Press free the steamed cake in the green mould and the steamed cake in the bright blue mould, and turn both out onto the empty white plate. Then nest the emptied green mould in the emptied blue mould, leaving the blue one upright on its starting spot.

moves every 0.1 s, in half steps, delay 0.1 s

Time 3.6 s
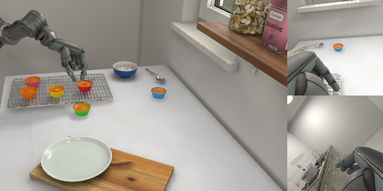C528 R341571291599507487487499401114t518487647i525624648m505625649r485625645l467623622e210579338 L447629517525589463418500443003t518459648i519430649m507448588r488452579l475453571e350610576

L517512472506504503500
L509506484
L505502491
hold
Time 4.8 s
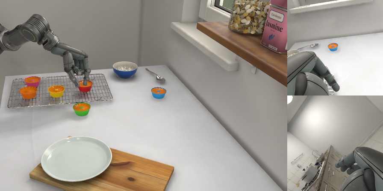C528 R341571291599507487487499401114t518487647i525624648m505625649r485625645l467623622e209579338 L449630513524591465417500444003t518459648i519430649m507448588r488452579l475453571e352613569

R500500503 L499500504
R500508503e503514500 L499510504e500510500
R499520501e503526500 L497522503e500524500
R497530503e501534499 L499532501e501534499
R499526501e501530499 L499526501e501530499
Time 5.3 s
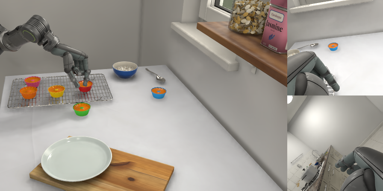C528 R341573291599507487487499401114t518487647i525624648m505625649r485625645l467623622e210580339 L449632513524591465417500444003t518459648i519430649m507448588r488452579l475453571e352614570

hold
hold
hold
hold
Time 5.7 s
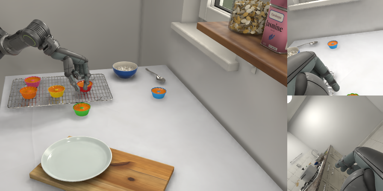C528 R341576291599507487487499401114t518487647i525624648m505625649r485625645l467623622e210584338 L449635513524591465417500444003t518459648i519430649m507448588r488452579l475453571e352617570

L502510489
L506520476
L511534453
L514544440
L514550443
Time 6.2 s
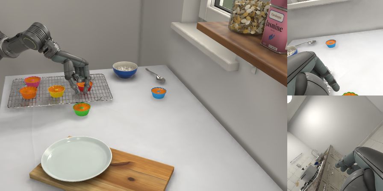C528 R341576291599507487487499401114t518487647i525624648m505625649r485625645l467623622e210584339 L450638510523591465417500444003t518459648i519430649m507448588r488452579l475453571e352620565

R497498503 L511550456
L504548474
L502542489
L500534497
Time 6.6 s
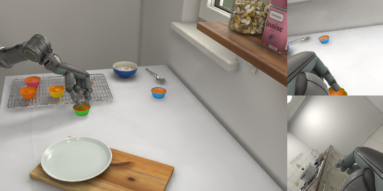C528 R341577291599507487487499401114t518487647i525624648m505625649r485625645l467623622e210584339 L452647502523591465417500444003t518459648i519430649m507448588r488452579l475453571e349624552

L499528501
hold
L499508504t499502500i499498500
L497492506t499503500i499496500
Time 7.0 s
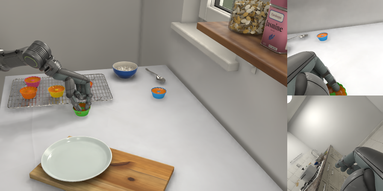C528 R341576291599507487487499401114t518487647i525624648m505625649r485625645l467623622e209584339 L452650501524591465417500444002t519459648i519430649m507448588r488452579l475453571e347625551

L495476509t499504500
L485472522
L476478535
L476498535t500499500
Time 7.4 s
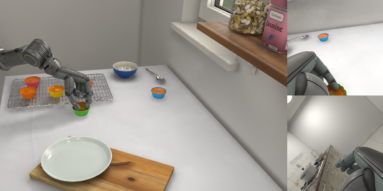C528 R341577291599507487487499401114t518487647i525624648m505625649r485625645l467623622e210584339 L452648502524591465417500444007t518462648i518427649m507448588r488452579l475453571e348624553

L483514525i500501500
L494524513
L497526506
hold
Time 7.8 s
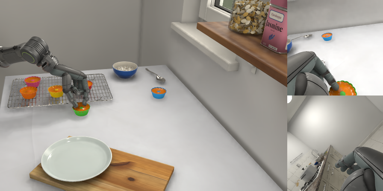C528 R341576291599507487487499401114t518487647i525624648m505625649r485625645l467623622e209584339 L449649506524591465417500444006t518462648i518428649m507448588r488452579l475453571e345624557

L499508501t500502500i500497500
L500490500t499503500
L503474500i499496500
L504466498t498503501
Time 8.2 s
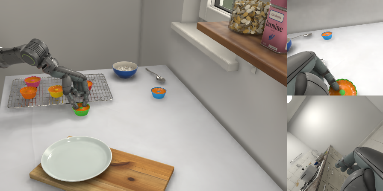C528 R341576291599507487487499401114t518487647i525624648m505625649r485625645l467623622e210584339 L449650506524591465417500444007t519462647i519427649m507448588r488452579l475453571e345624557

L507464501499498499500t499504501i499496501
L518460516491496495500t500504500i500496500
L534454534483494490500
L557450560474492481500
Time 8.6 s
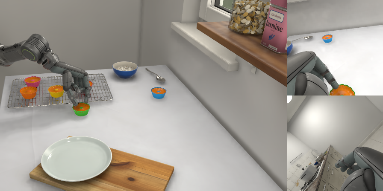C528 R341576291599507487487499401114t518487647i525624648m505625649r485625645l467623622e210584339 L450645506525590464417500444013t517466648i518423649m507448588r488452579l475453571e347623559

L575450581466488475500
L592456595466486475500
L604464597471484476500t500498500i499500500
L615474591478484483500t500495500i500504500
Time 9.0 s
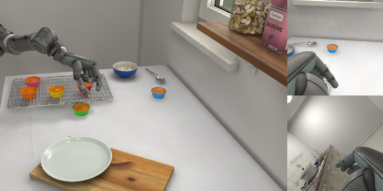C528 R341576291599507487487499401114t518487647i525624648m505625649r485625645l467623622e209584339 L464636518538578451421500438015t518468648i518421649m507448588r488452579l475453571e355611580

L623484585487482488500t500495500
L630490577494482495500t500496500i500504500
L634496576503482500500t500496500i500504500
L637498573512482511500t500499500i500502500
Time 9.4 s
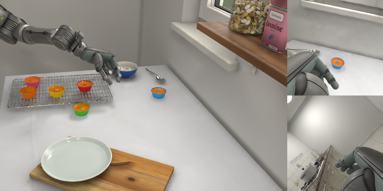C528 R341576291599507487487499401114t518487647i525624648m505625649r485625645l467623622e210584339 L484634531547572449427499432008t518462648i518425649m507448588r488452579l475453571e368603584

L638500571521482519500t500497499i500504499m500500499r500500498l500500499
L633500564527482527500t500499500i500501500m500500501r500501500l501500500
L624502556530482533500m500500501l501500500
L600502545527486530500t500497499i500503499m500500498r500500498l500500498
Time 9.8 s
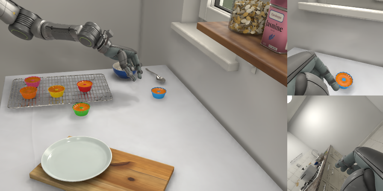C528 R341576291599507487487499401114t518487647i525624648m505625649r485625645l467623622e210584339 L503635542544580459433499426003t518460647i519429649m507448588r488452578l475453571e382597579

L572502531522490526500t500501500i500500501m500501500r500499500l499500500
L540500518t500499500i500501500m500501500l500500501
L517500508509496508500t500497499i500503499m500500498r500499499l501500499
Lt500501501i500501500m500499500r500500501l501500500
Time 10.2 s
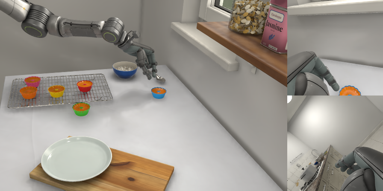C528 R341576291599507487487499401114t518487647i525624648m505625649r485625645l467623622e209584339 L517636548534590472438499422003t518459647i519429649m508449588r488452578l474454571e398590568

L500498500t500501501i500499501
Lm500500502l500500501
Li500499500
L499500499
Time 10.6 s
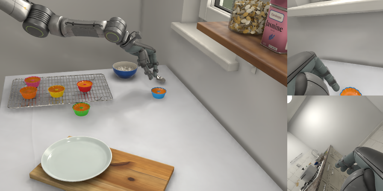C528 R341576291599507487487499401114t518487647i525624648m505625649r485625645l467623622e209583339 L518636549533591474438500421003t518459648i519429650m508448588r488452579l475453571e400590566

L507506495
L519516488
L534530477
L548542468
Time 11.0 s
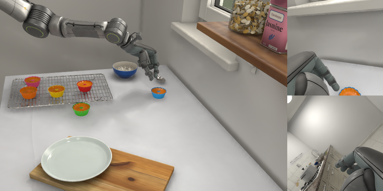C528 R341576291599507487487499401114t518487647i525624648m505625649r485625645l467623622e209584339 L519637548533591474438500421003t518459648i519429649m508448588r488452579l475453571e400590564

L545548468
L534548474
L519546485
L507542493
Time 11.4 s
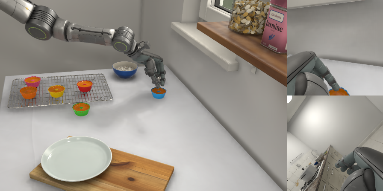C528 R341576291599507487487499401114t518487647i525624648m505625649r485625645l467623622e209584339 L527645543533591474438500421003t518459648i519429649m508448588r488452579l475453571e407588551

L501534499
L499526499
hold
L497508500t500501500i500499500
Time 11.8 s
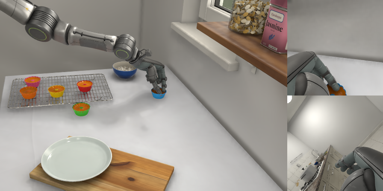C528 R341576291599507487487499401114t518487647i525624648m505625649r485625645l467623622e209583339 L527650542533591474438500421002t518459648i519429649m508448588r488452579l475453571e408588549

L494492503t499503500i499497500
L492476506
L480472517t499503500
L467476527
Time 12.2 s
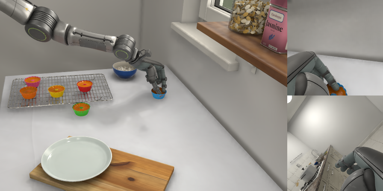C528 R341576291599507487487499401114t518487647i525624648m505625649r485625645l467623622e209584339 L527649542533591474438500421006t518461648i518427649m508448589r488452579l475453571e407588551

L467494524t500500499
L475514518t500499500
L488522508i500501500
L494524503
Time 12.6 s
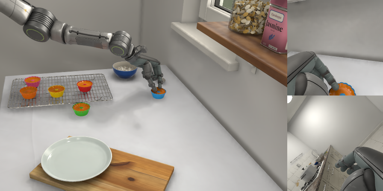C528 R341576291599507487487499401114t518487647i525624648m505625649r485625645l467623622e209583339 L523648546534591474438500421007t518462648i518427649m508448589r488452579l475453571e403591555

L497516500
Lt500501500i500498500
L499494501t500502500i500497500
L500476500t499503500i499496500
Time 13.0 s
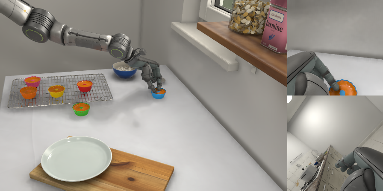C528 R341576291599507487487499401114t518487647i525624648m505625649r485625645l467623622e209584339 L522650546534590474438500421005t518461648i519428649m508448588r488452579l475453571e403591555

L503468500
L501464499499500499500t499503500i499497500
L497464500497496494500t500505500i500495500
L490468502491492489500t500507500i500493500
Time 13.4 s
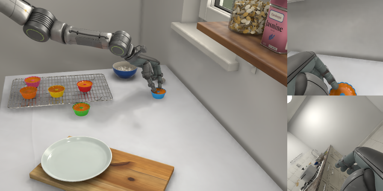C528 R341576291599507487487499401114t518487647i525624648m505625649r485625645l467623622e209584339 L523646546534590474438500421011t518465648i518424649m508448589r488452579l475453571e403590557

L480476507488488481500t500509500i500491500
L471486508483484474500t500510500i499490500
L465494512483482468500t500511500i499489500
L461498510481480464500t500511500i500489500
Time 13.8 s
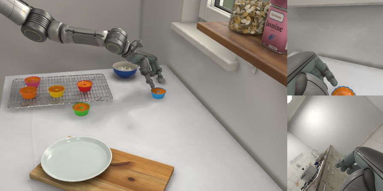C528 R341576291599507487487499401114t518487647i525624648m505625649r485625645l467623622e209583339 L520642546545585471444501417027t518476648i518413649m508448588r488452579l475453571e396595563

L461500510483482463500t500511500i500489500
L462502509484482464500t500511500i500490500
L471502508489486471500
L479500505492488479500
